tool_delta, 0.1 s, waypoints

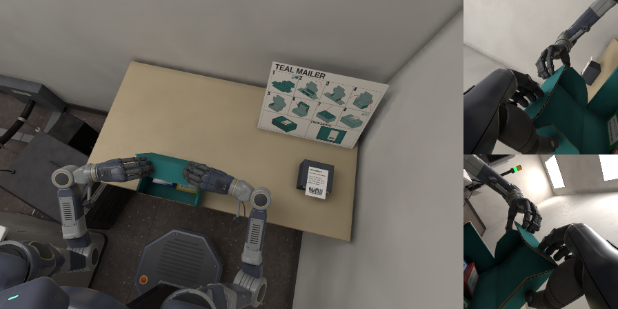R -117 848 210, -61 57 54, -73 -68 -10, 64, tips 11 11 124, 20 90 126, 4 90 125, -13 86 121, -27 88 109. L -300 852 228, 72 58 39, -69 68 27, 62, tips 14 -9 125, 21 -86 125, 4 -87 125, -12 -84 122, -27 -86 110. Base. Camera 1883, 0 95 32, 100 0 0

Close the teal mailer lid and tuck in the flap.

R531486505497490490480t504504500i501491500m500495500r500498500l500495500 L529513504503490510489t501493500i500505500m500505500r500505500l500505500 B500500500
